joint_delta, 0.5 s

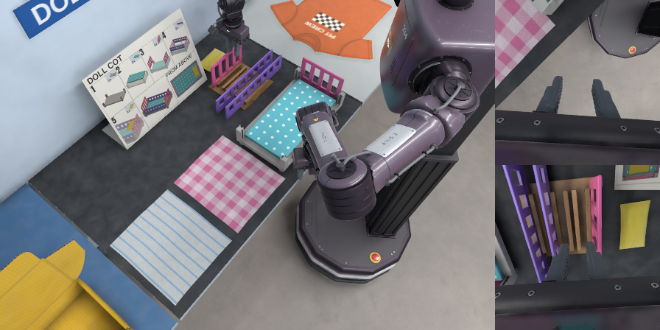R joints 87 39 -105 67 -73 4 63, 575 -298 160, 0 0 -100, 82 -57 0, 23. L joints 94 48 -124 130 -63 -17 86, 304 178 138, 0 0 -100, -99 -15 0, 40. Torso joints 843. Base. Camera 446 789 1203, 4 -51 -86, -100 -8 0

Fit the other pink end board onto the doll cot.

R489473491434510517466500 L500500500499500501500500 B500500500
